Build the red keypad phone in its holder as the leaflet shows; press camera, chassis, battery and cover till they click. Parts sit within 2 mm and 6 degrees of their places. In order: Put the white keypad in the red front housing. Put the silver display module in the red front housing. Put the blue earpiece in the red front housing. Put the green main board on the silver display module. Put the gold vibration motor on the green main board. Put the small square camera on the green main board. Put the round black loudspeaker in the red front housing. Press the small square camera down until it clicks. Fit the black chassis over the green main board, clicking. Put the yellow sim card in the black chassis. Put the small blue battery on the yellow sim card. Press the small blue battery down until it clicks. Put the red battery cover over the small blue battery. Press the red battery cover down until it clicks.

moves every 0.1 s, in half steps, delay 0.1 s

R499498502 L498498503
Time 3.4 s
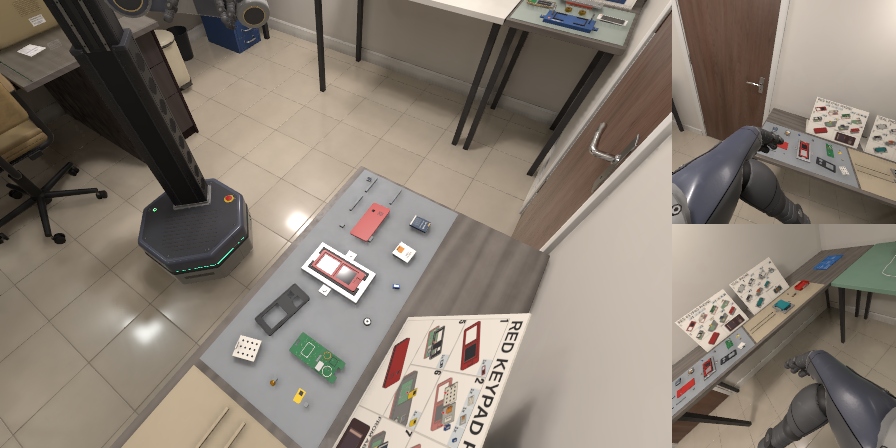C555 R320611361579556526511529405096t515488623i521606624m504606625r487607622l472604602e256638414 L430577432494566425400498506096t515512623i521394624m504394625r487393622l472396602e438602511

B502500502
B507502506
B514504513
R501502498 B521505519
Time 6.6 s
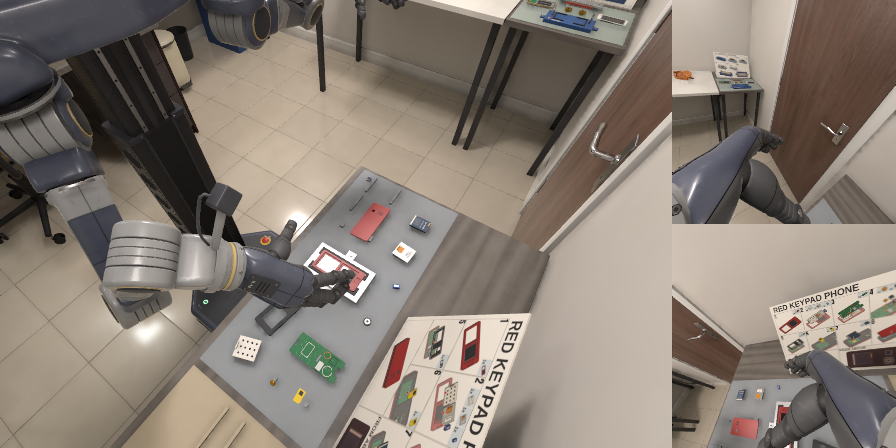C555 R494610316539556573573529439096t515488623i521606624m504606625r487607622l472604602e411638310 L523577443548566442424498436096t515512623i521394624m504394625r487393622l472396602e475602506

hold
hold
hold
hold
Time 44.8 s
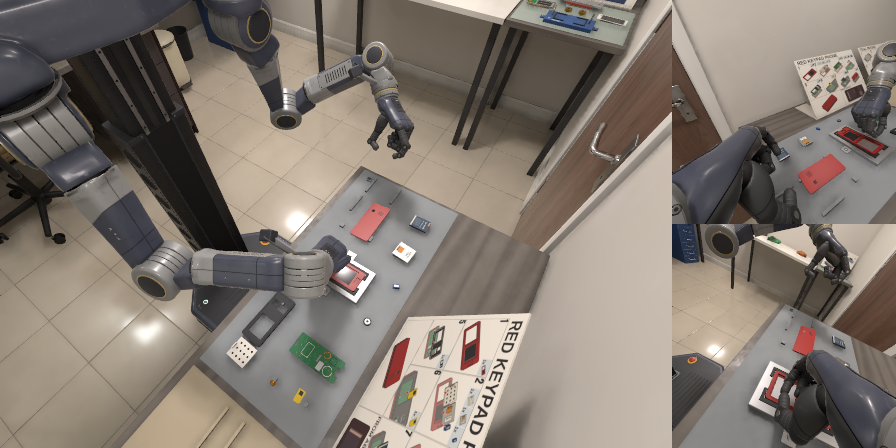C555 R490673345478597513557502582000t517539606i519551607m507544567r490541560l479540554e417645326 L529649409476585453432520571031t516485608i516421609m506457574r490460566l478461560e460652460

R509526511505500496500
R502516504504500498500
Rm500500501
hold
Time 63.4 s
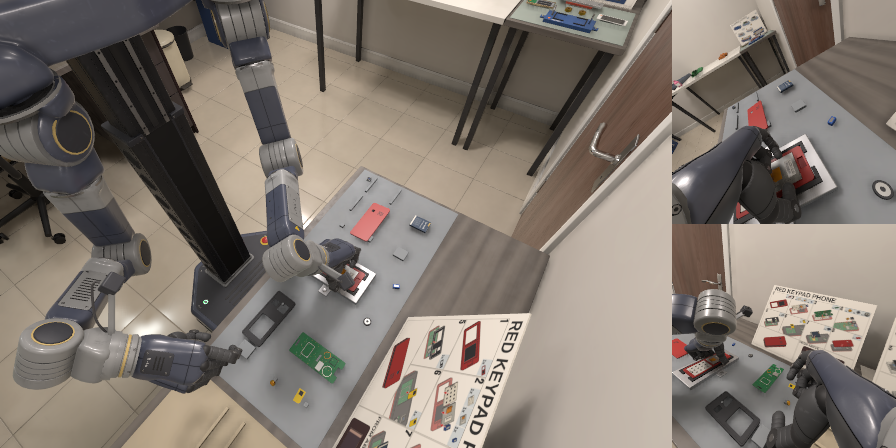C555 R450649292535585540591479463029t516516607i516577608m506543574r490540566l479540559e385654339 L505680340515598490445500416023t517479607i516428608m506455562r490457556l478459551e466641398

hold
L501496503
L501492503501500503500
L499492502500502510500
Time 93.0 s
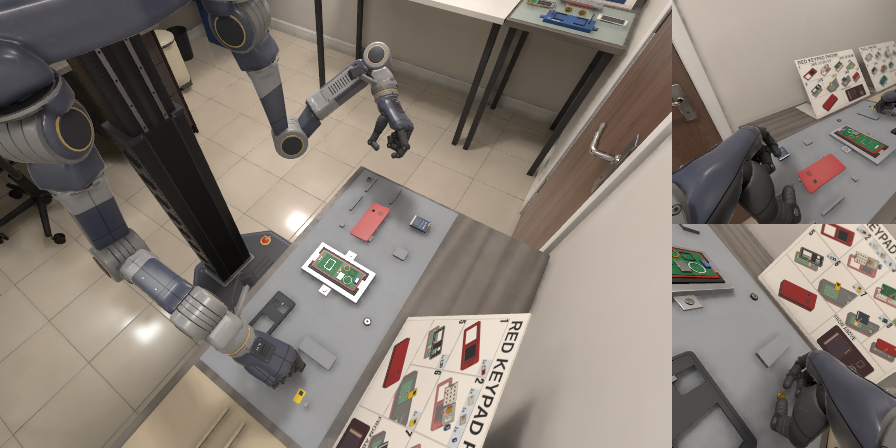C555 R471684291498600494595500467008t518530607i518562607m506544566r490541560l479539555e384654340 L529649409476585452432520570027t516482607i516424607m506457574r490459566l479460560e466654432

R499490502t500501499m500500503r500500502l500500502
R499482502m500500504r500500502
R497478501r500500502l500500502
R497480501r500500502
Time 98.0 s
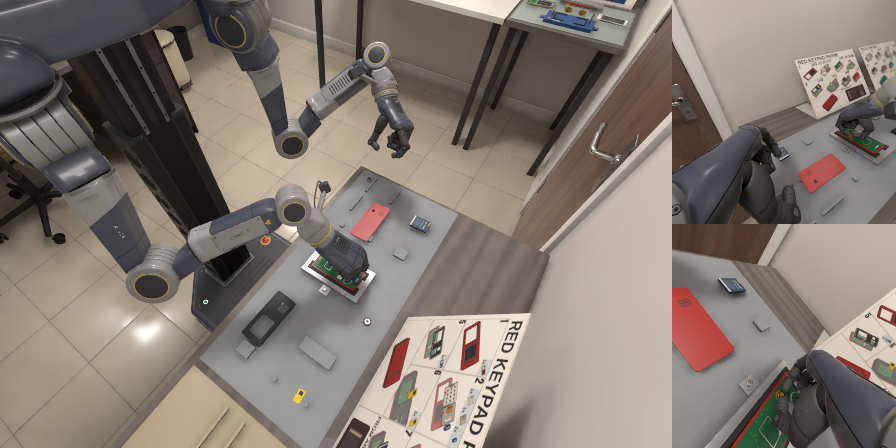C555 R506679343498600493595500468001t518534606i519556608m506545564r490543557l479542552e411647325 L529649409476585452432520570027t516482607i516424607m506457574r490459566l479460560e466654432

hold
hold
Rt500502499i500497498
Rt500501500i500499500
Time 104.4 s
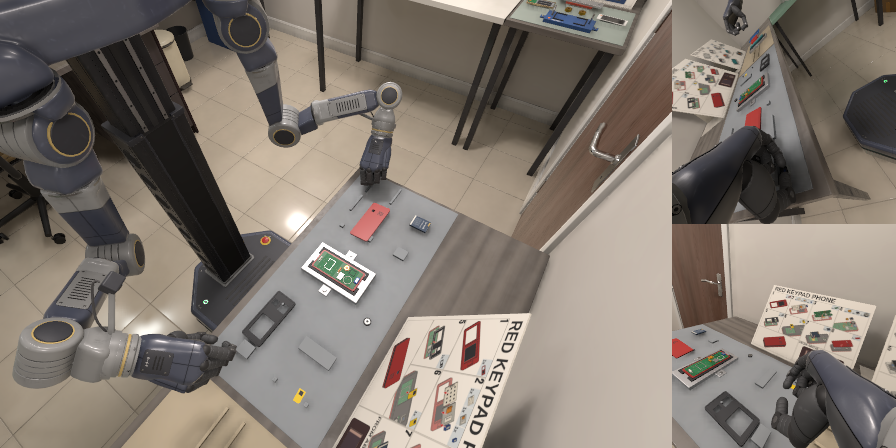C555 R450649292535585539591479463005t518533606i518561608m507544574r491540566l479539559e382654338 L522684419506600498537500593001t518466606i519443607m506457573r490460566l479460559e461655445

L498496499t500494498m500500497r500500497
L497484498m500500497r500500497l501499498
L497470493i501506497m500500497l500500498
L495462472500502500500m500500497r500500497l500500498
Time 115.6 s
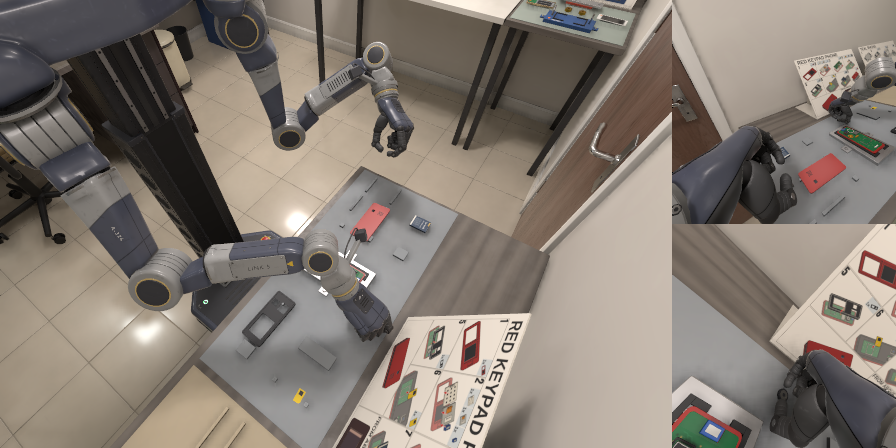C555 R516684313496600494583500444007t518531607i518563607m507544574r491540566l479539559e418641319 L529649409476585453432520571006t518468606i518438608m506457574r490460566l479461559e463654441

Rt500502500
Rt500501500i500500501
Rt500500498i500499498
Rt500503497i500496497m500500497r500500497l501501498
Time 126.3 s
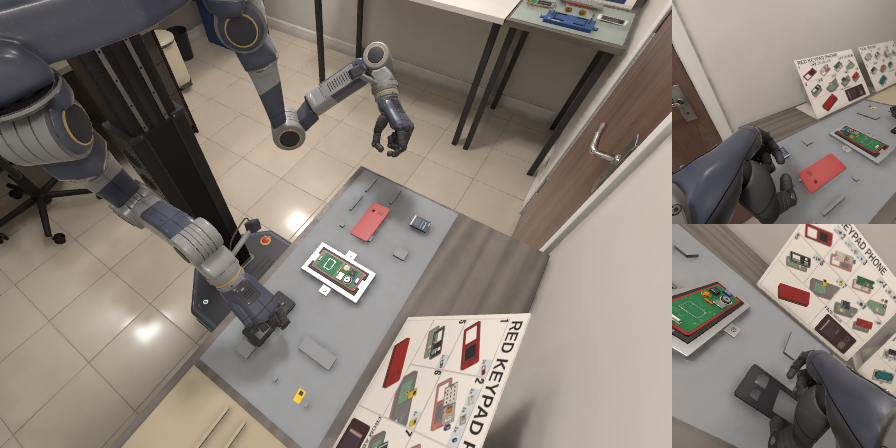C555 R462678315498600498581500441037t514511613i515583614m506544574r490540566l478539560e382653372 L529649409476585453432520571006t518468606i518438608m506457574r490460566l479461559e463654441

hold
R497510501
R497520501
R497522501500502500500
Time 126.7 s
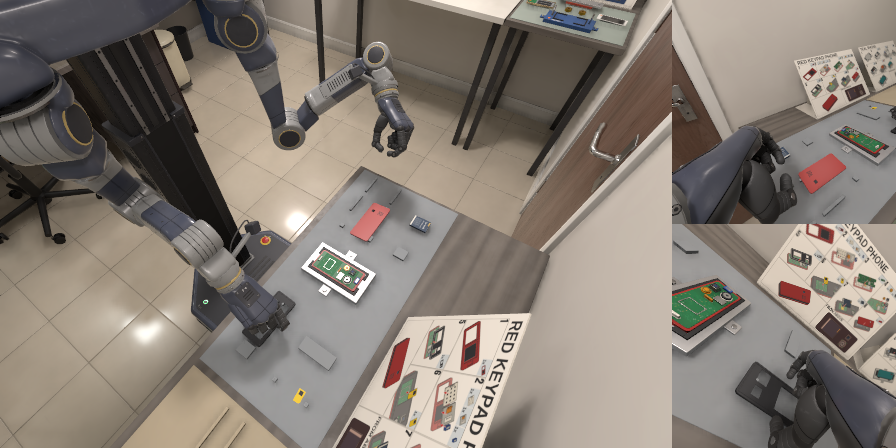C555 R461680315498600498581500441037t514511613i515583614m506544574r490540566l478539560e381652374 L529649409476585453432520571006t518468606i518438608m506457574r490460566l479461559e463654441

R497518501e504496512
R497510501500500500500e504498508
Re502500501
hold
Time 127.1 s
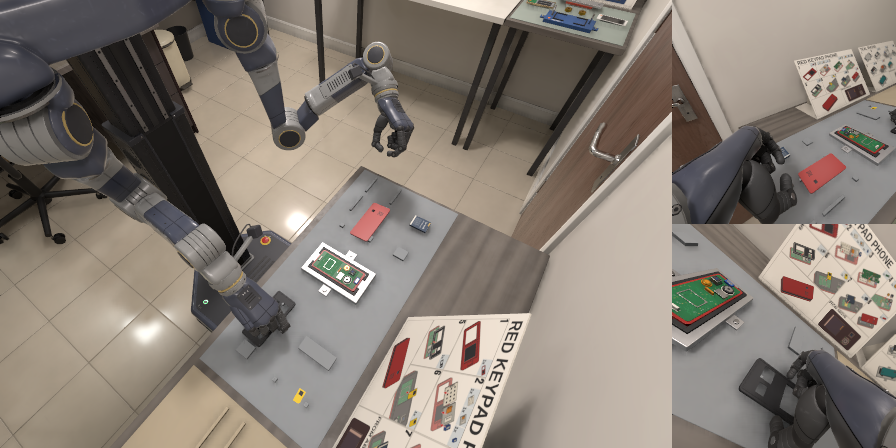C555 R461683315498600497580500440037t514511612i515583613m506544574r490540566l478539560e382652376 L529649409476585453432520571006t518468606i518438608m506457574r490460566l479461559e463654441

Rt501504495i501495494
Rt501505494
Ri501495495
Rt500500502i500500501
Rt500501503i500497502m500500499r500500498l501501498
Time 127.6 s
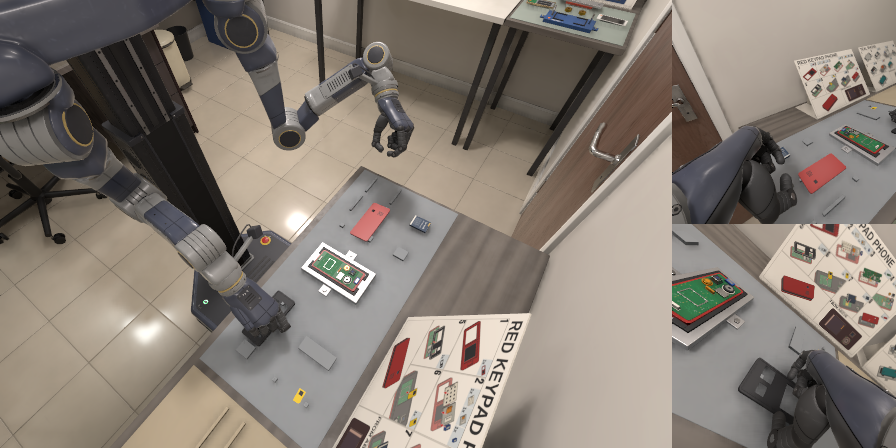C555 R461683315497600498580501440030t515516607i516579608m506544574r490540566l478539560e381652376 L529649409476585453432520571006t518468606i518438608m506457574r490460566l479461559e463654441

Rt500502503m500500497r500500497
R498498499t500504499i500496499l501500497
R498490499m500500497r500500497l500500497
R498478499500502500500m500500497r500500497
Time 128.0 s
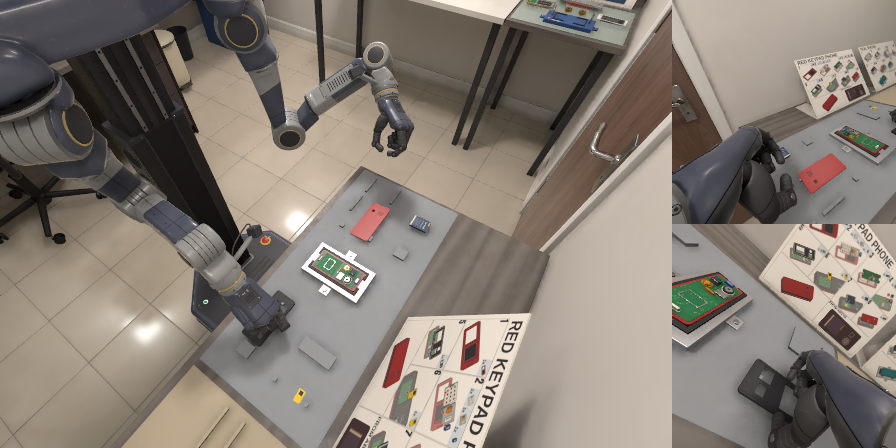C555 R461682315498600498580501440030t515516610i516578609m506544571r490540564l479539557e382652376 L529649409476585453432520571006t518468606i518438608m506457574r490460566l479461559e463654441

R501472503500508500500m500500497l500500498
R504470505500516500500t501504499i501496498m500500497r500501498l500501498
R510472510500524500500t501505499i501495498m500500497r500501498l501501498
R517474514500530500500t501506499m500500497r500501497l501501498
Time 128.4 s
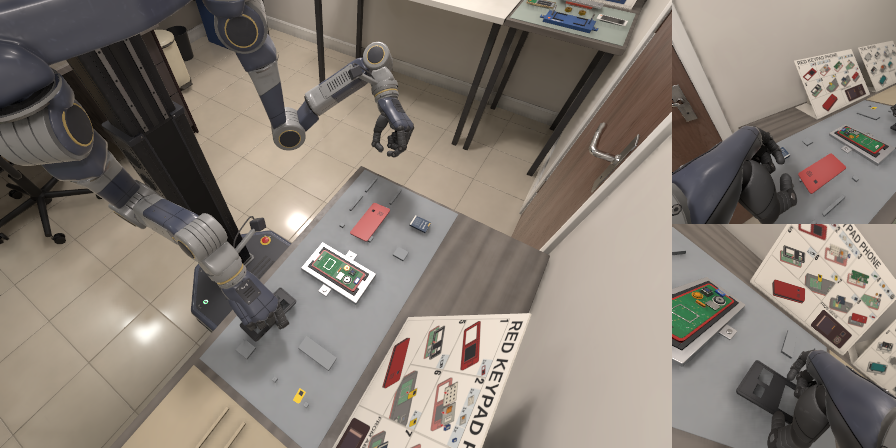C555 R462677316497600498575501433030t516515609i516577608m506544568r490540561l479540555e382653372 L529649409476585453432520571006t518468606i518438608m506457574r490460566l479461559e463654441

R524478519502534501500t500506499m500500497l500501498
R527482524502536501500r500501498l500500498
R527486524500536500500m500501498r499501498l500501498
R527488524500536500500e559482354
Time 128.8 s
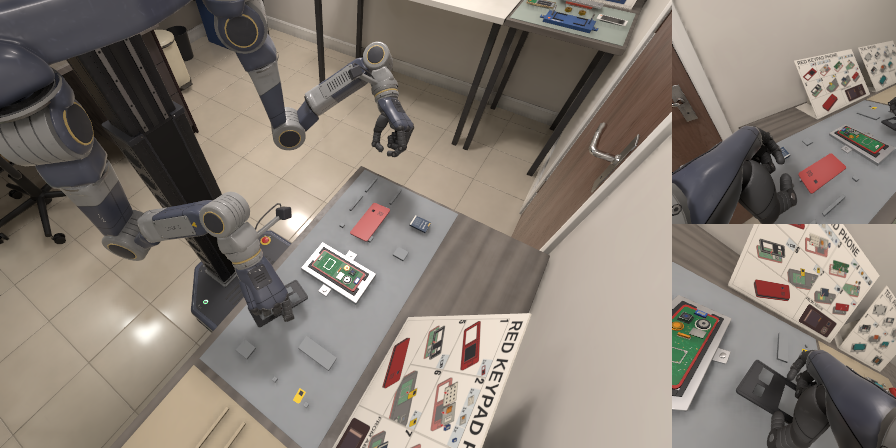C555 R468672320496600498555501416030t516515609i516577608m507544564r490541558l479541552e384656352 L529649409476585453432520571006t518468606i518438608m506457574r490460566l479461559e463654441

R531488526500534500500e579474389
R535488527501534498500m500500499r500501499
R536490529503536499500
R536490529503534499500e578486510
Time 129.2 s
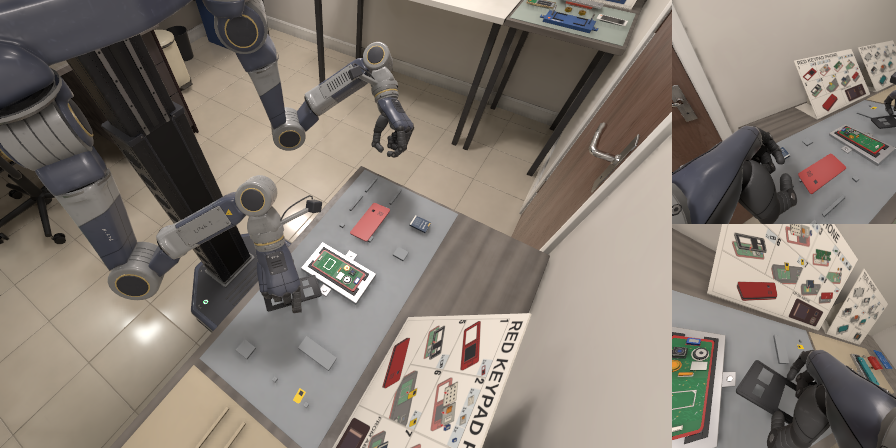C555 R476670325497600499531500405031t516515609i516577608m506545563r490542556l478542551e399651329 L529649409476585453432520571006t518468606i518438608m506457574r490460566l479461559e463654441

R534490525501528498500e554502556
R522496520500522500500e531510579
R516500516500518500500e520508577
R516502516500518500500e524504572
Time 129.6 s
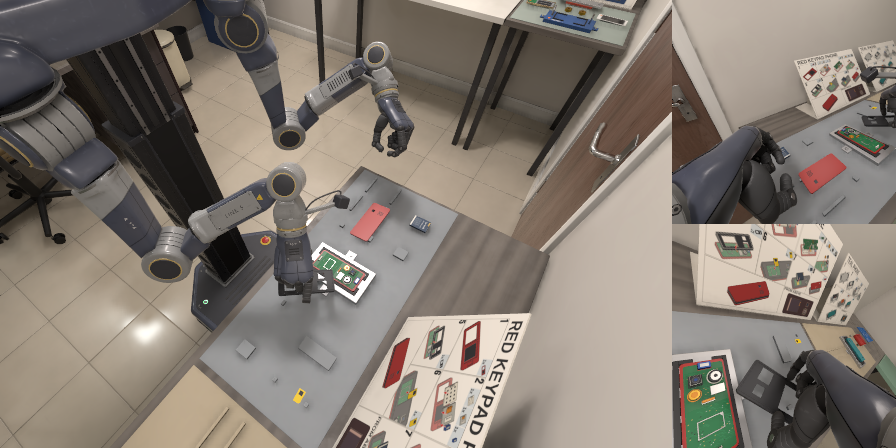C555 R482668330496600500510501401031t516515609i516577608m507545563r490543556l478542551e412650338 L529649409476585453432520571006t518468606i518438608m506457574r490460566l479461559e463654441

R522502517500524500500e532496573
R527502521500528500500e540486576
R531504526500532500500e544478574
R531506529498534499500e547470566
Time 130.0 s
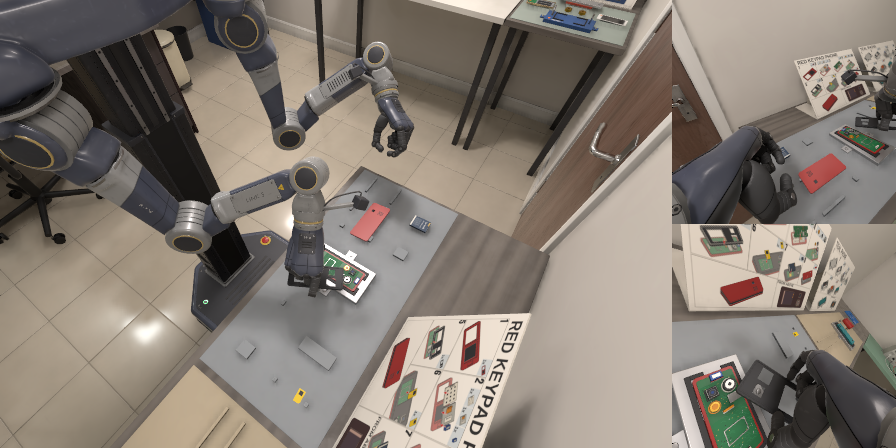C555 R488669335496600501491501400031t516515609i516577608m507545563r490543556l478542551e419649354 L529649409476585453432520571006t518468606i518438608m506457574r490460566l479461559e463654441

R530506528498534499500e548466554
R529508525501534498500e547464544
R524512521501534498500e545464533
R522512517500532500500e540464523
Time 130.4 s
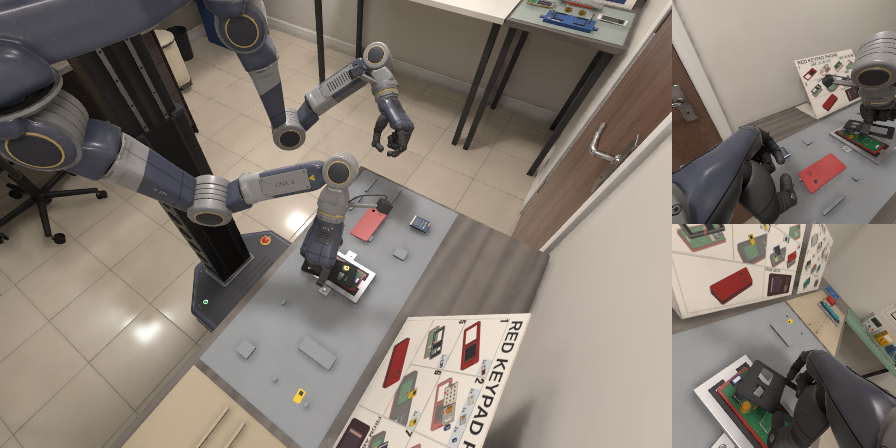C555 R496671341497600502465501406031t516515609i516577608m507545563r490543556l478542551e430642366 L529649409476585453432520571006t518468606i518438608m506457574r490460566l479461559e463654441

R515512513500528500500
R510514510501522498500
R504514505501516498500
R501514503500510500500
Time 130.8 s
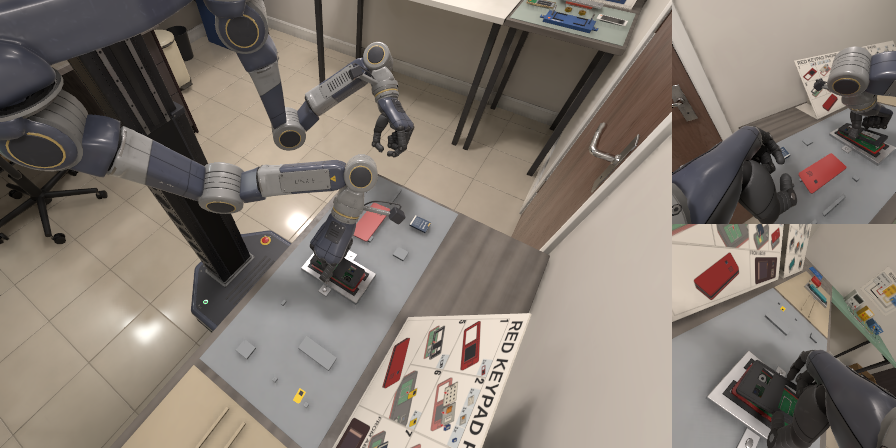C555 R499675344497600503447501415031t516515609i516577608m507545563r490543556l478542551e437636370 L529649409476585453432520571006t518468606i518438608m506457574r490460566l479461559e463654441

R497510501500506500500
hold
R498498499
hold
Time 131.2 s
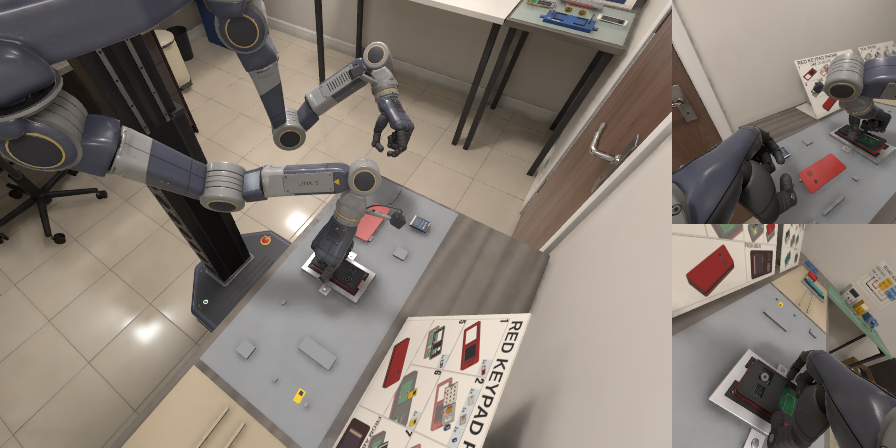C555 R499676344497600503444500417031t516515609i516577608m507545563r490543556l478542551e439634370 L529649409476585453432520571006t518468606i518438608m506457574r490460566l479461559e463654441

hold
R496502499492500494500
R494504501485502490500
R494506501
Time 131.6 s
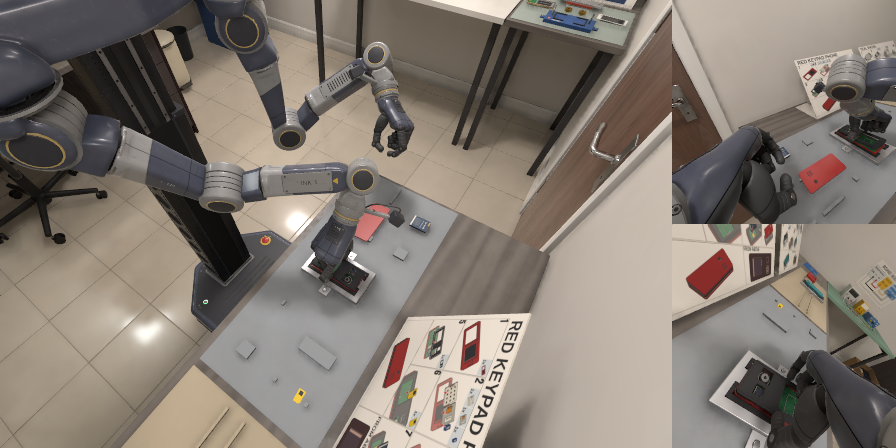C555 R499677344500600499444499417031t516515609i516577608m507545563r490543556l478542551e438635370 L529649409476585453432520571006t518468606i518438608m506457574r490460566l479461559e463654441

R496506499497500498500
R497506501
R496506499
R496506499
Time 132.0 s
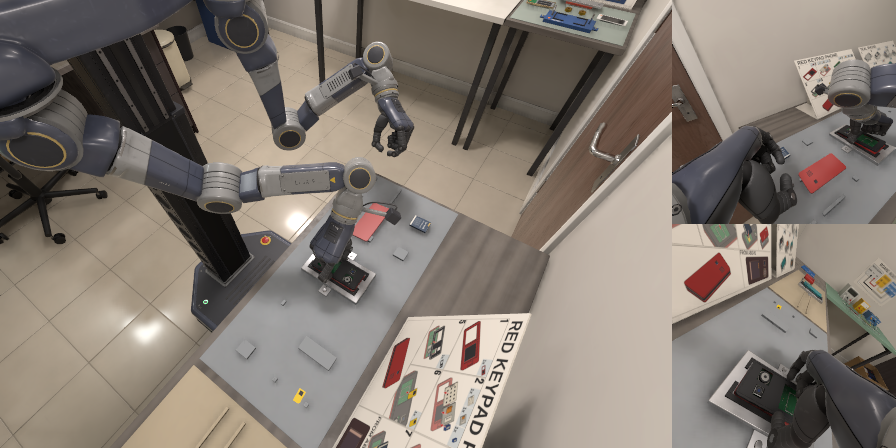C555 R499678344502600495443497418031t516515609i516578608m507545563r490543556l478542551e436636370 L529649409476585453432520571006t518468606i518438608m506457574r490460566l479461559e463654441

hold
hold
hold
hold
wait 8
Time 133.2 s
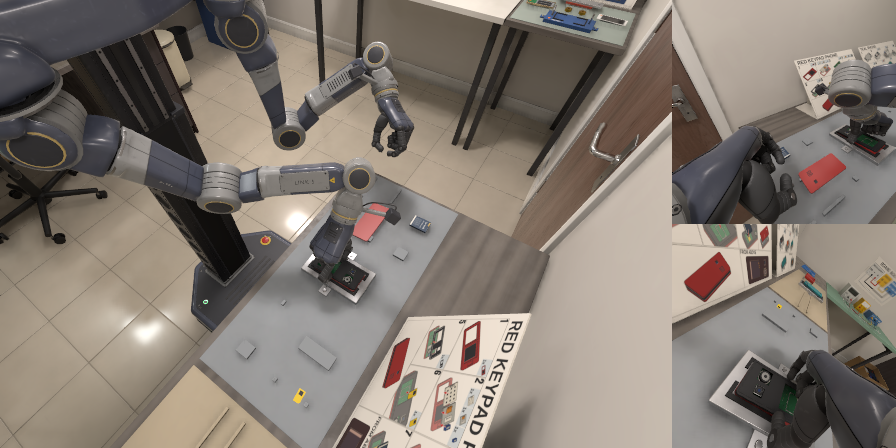C555 R499678344502600496443498418031t516515608i516578608m507545563r490543556l478542551e436637370 L529649409476585453432520571006t518468606i518438608m506457574r490460566l479461559e463654441

hold
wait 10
Rt499506499i500495500
hold
hold
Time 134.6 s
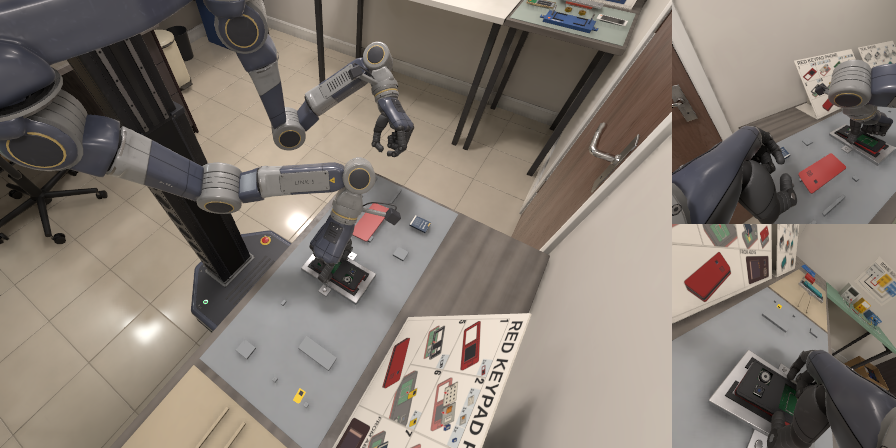C555 R499678344502600496443498418031t516516608i516578608m507545563r490543556l478542551e436637370 L529649409476585453432520571006t518468606i518438608m506457574r490460566l479461559e463654441

hold
hold
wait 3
R494502498501500496500
R494500498498500492500
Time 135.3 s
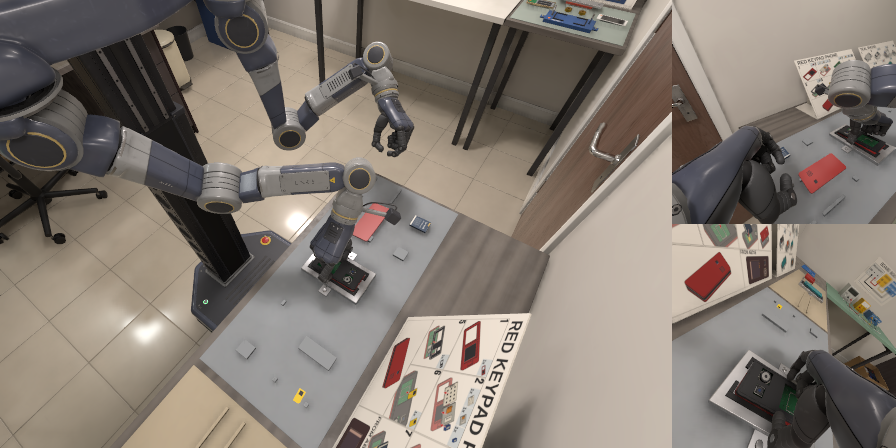C555 R499678344502600496443498418031t515516608i516578609m507545563r490543556l478542551e436637370 L529649409476585453432520571006t518468606i518438608m506457574r490460566l479461559e463654441

R494500498499502494500
R496500499498504499500
R494500501
R496500502500498500500
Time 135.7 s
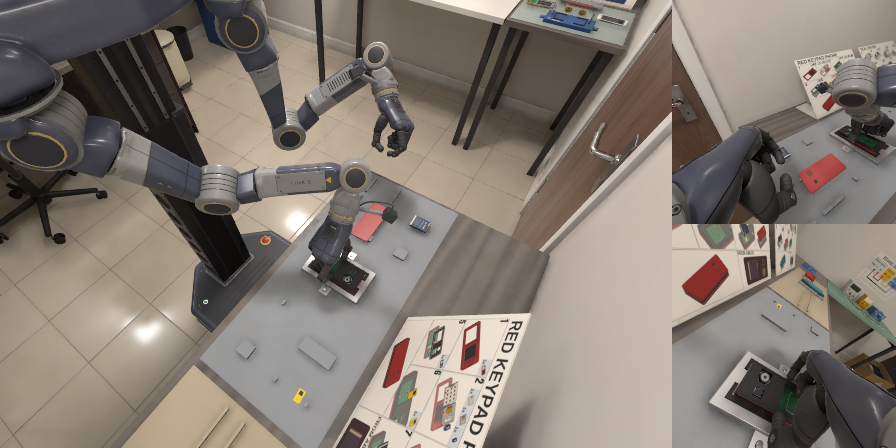C555 R499678344506600495442499418031t515515609i516578609m507545563r490543556l478542551e434638371 L529649409476585453432520571006t518468606i518438608m506457574r490460566l479461559e463654441

R497500501
hold
R498500499
R499500497500502500500
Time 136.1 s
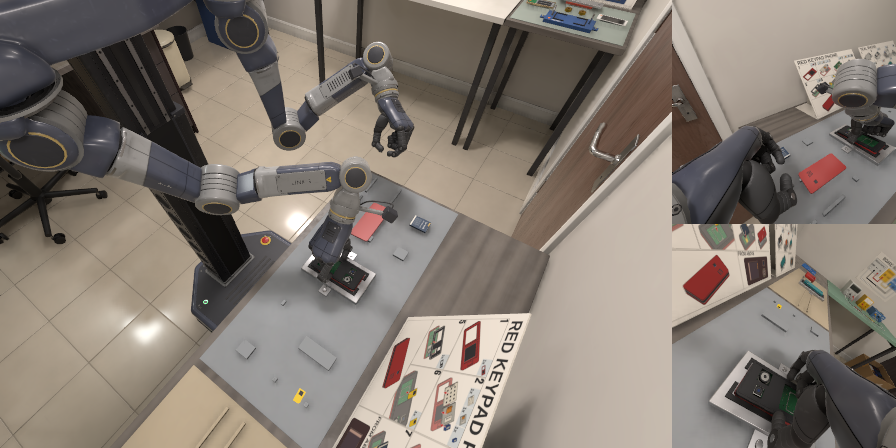C555 R499678344506600495443499418031t515516608i516578609m507545563r490543556l478542551e434638371 L529649409476585453432520571006t518468606i518438608m506457574r490460566l479461559e463654441

hold
R497502498
hold
R496502499
hold
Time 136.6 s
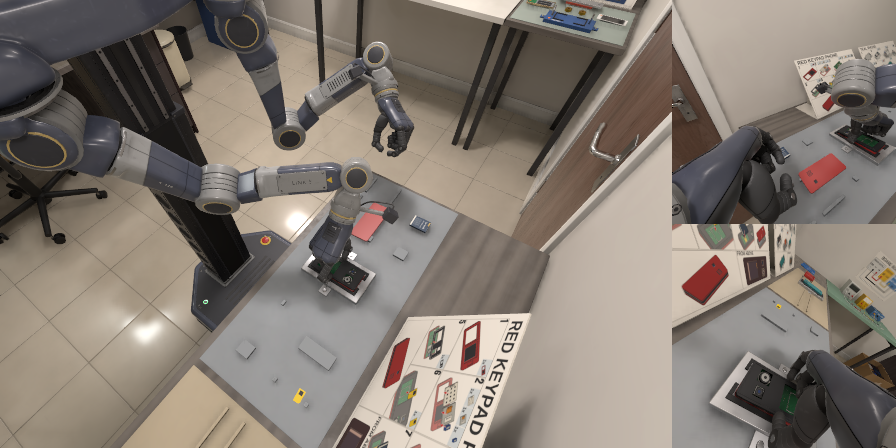C555 R499678344506600495442499418031t515516608i516578609m507545563r490543556l478542551e435637370 L529649409476585453432520571006t518468606i518438608m506457574r490460566l479461559e463654441

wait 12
Rt502506499i501494498
hold
hold
hold
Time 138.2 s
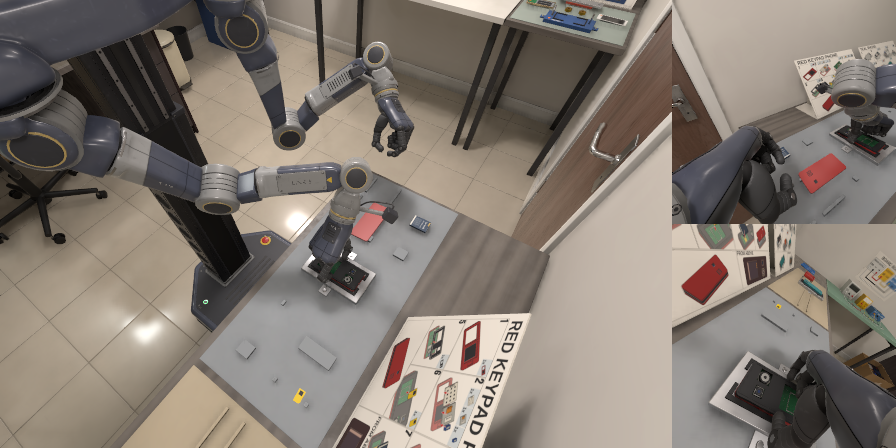C555 R499678344506600495442499418031t515515608i516578609m507545563r490543556l478542551e435638370 L529649409476585453432520571006t518468606i518438608m506457574r490460566l479461559e463654441

Rt500509499i501492498m500500501
Rt501518496i502484495m500500502r500500501l500499501
R497506501t502527492i504476490
R497510501499500497500t502528491i504475489m500501500
R497514501m500500499r500501499l500501499
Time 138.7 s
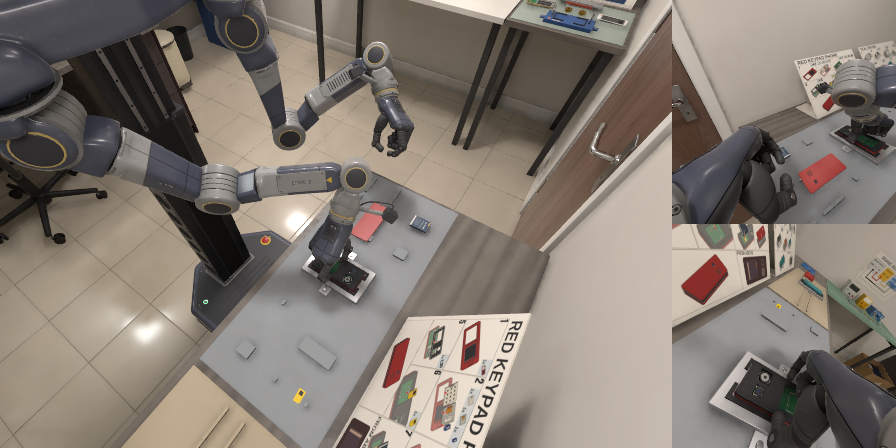C555 R499678344506600494442499418031t516516608i516578609m506545564r490542557l478541552e435638371 L529649409476585453432520571006t518468606i518438608m506457574r490460566l479461559e463654441

R496520499
R497522498
R497524498i505475488
R497524498
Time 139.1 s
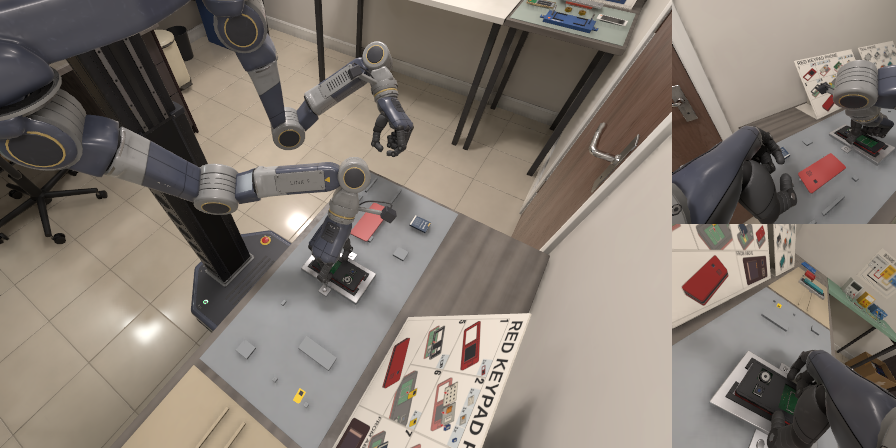C555 R499678344508600494442500418030t516516608i516578609m507545563r490543556l478542551e434638371 L529649409476585453432521571006t518468606i518438608m506457574r490460566l479461559e463654441

hold
hold
R496516495
R495512494
R497510493499496502500
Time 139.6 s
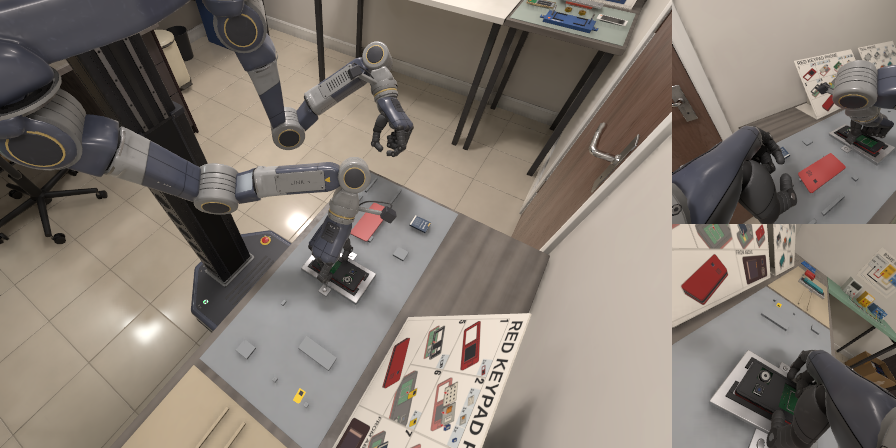C555 R499679344508600494442500419030t516516608i517579608m507545563r490543556l478542551e434638371 L529649409476585453432521571006t518468606i518438608m506457574r490460566l479461559e463654441

R499510494499492502500
R501512496499498502500
R499512497499506502500
R500512500499508502500
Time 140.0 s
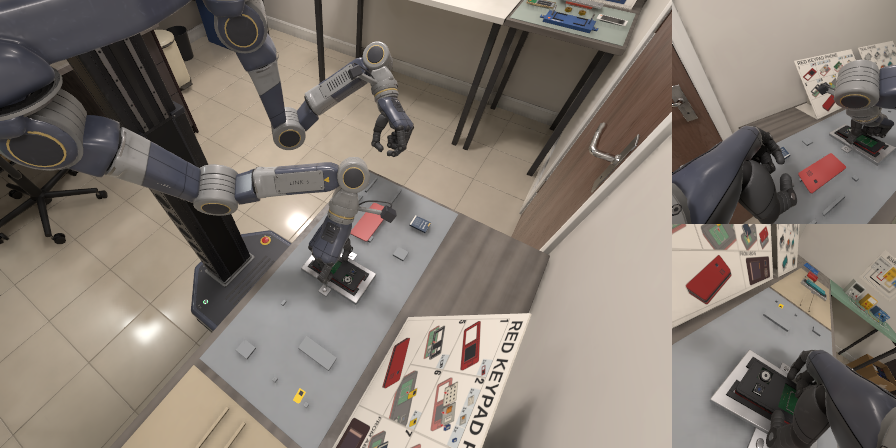C555 R499679344508600495443500418030t517516608i516579608m507545563r490543556l478542551e434638370 L529649409476585453432521571006t518468606i518438608m506457574r490460566l479461559e463654441

R497512501499508502500
R494512501499500502500
R492514502499492502500
R491514499499490502500
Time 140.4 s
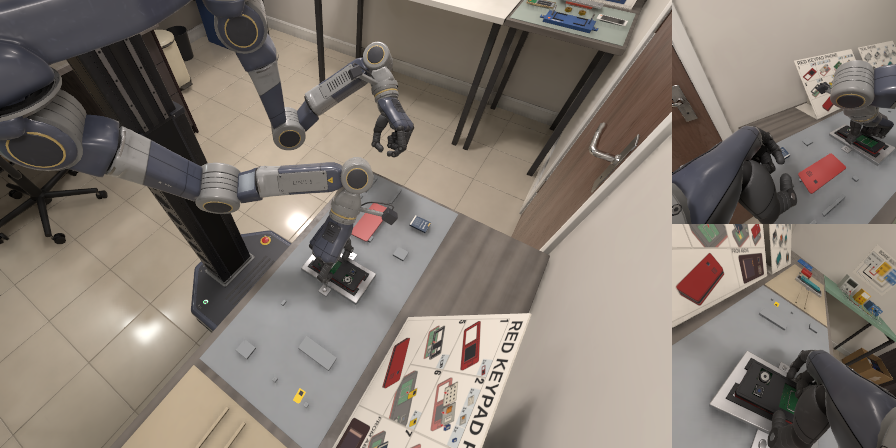C555 R500678344507600494440500420030t516517608i517579608m507545563r490543556l478542551e435637371 L529649409476585453432520571006t518468606i518438608m506457574r490460566l479461559e463654441

R491514496499490502500
R493516495499498502500
R496516492501506503500
R497518493501510503500
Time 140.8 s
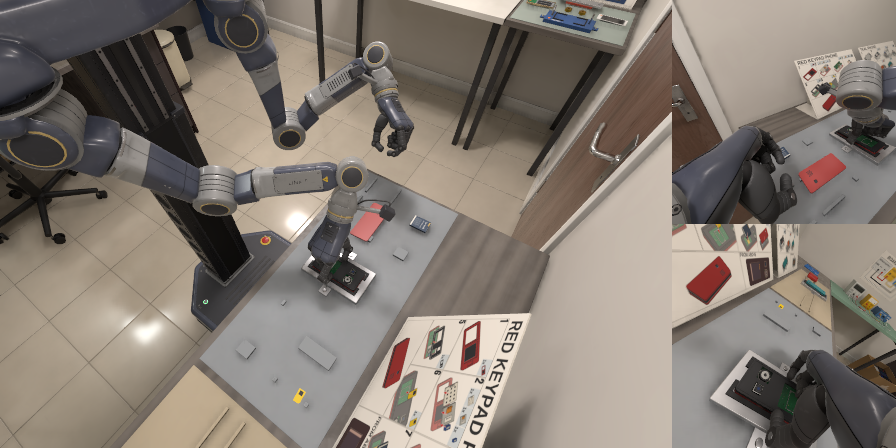C555 R499679344508599494444500417030t518516608i517579608m507545563r490543556l478542551e433639370 L529649409476585453432521571006t518468606i518438608m506457574r490460566l479461559e463654441

R501518496499510502500
R498520499499502502500
R496520499499494502500
R494522498501492503500
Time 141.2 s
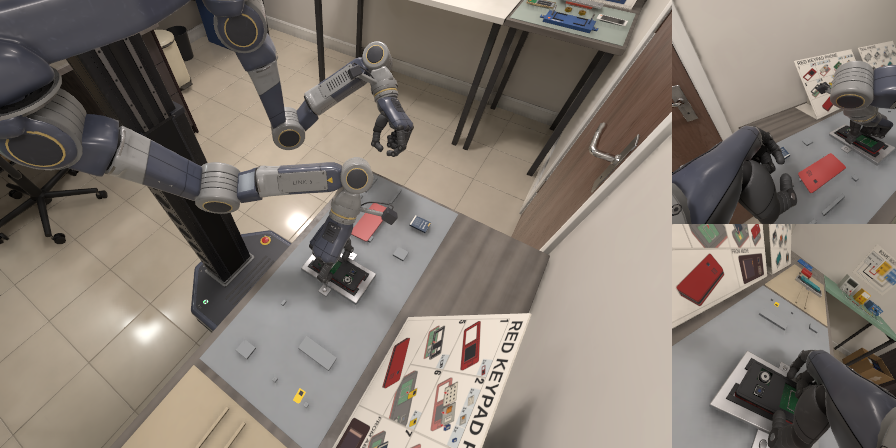C555 R500679344508599494440500420030t515517608i517579608m507545563r490543556l478542551e435637371 L529649409476585453432521571006t518468606i518438608m506457574r490460566l479461559e463654441

R495522497501492503500
R495522497501498503500
R495522497501502503500
R495518497
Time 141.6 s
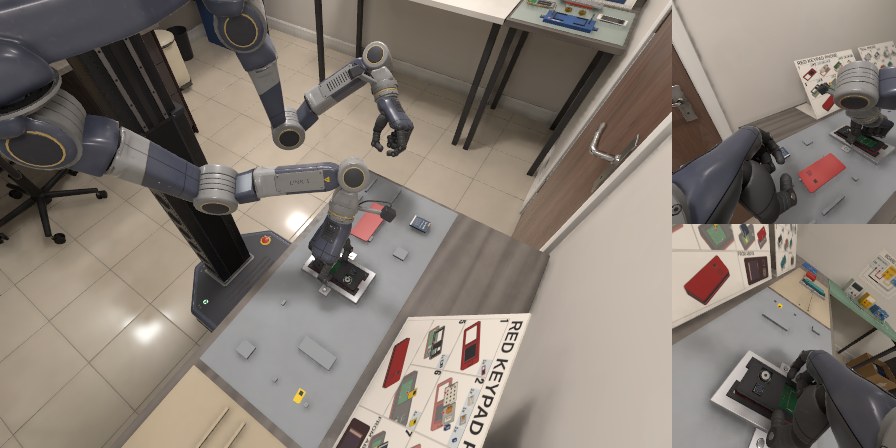C555 R499679344508599494443500418030t517517608i517579608m507545563r490543556l478542551e434638370 L529649409476585453432521571006t518468606i518438608m506457574r490460566l479461559e463654441

R495514497
R495510497
R495506497
hold
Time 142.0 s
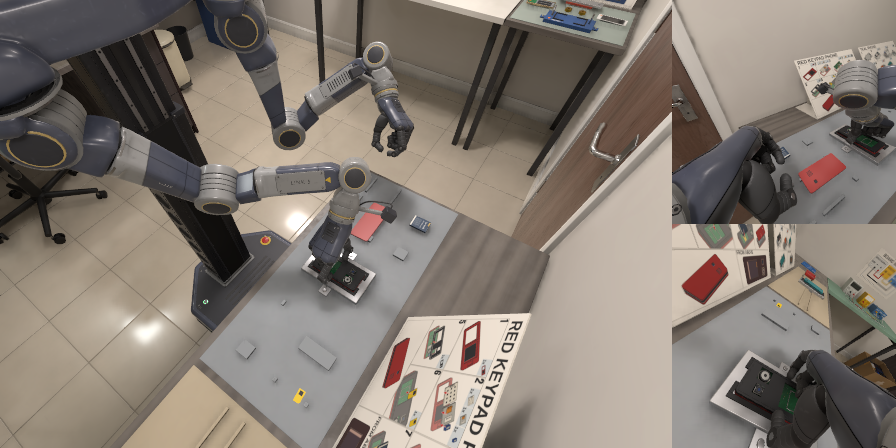C555 R499679344507600495442500418030t517516608i517579608m507545563r490543556l478542551e434638370 L529649409476585453432520571006t518468606i518438608m506457574r490460566l479461559e463655441

hold
R497502498500500500500
R497500501t501521495i502480493
R497500501t500507498i500493498
